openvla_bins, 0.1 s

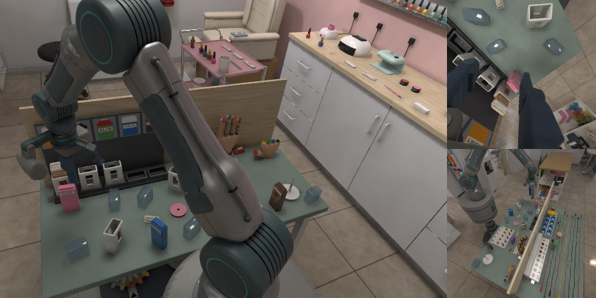R -426 82 896, -11 77 63, -53 49 -69, 73. Base. Camera 878, 12 -77 -63

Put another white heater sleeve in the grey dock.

127 132 132 128 128 128 207 128 128 128
